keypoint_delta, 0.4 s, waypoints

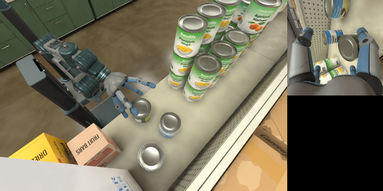R -50 519 266, 75 50 -43, 4 61 79, 160, tips 0 -93 158, 93 0 158, 0 93 158, -93 0 158. Camera 1774, -4 87 49, 100 5 0

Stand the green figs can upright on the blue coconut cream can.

R525523484499498500502499499t500500500i500500500m500500500r500500500
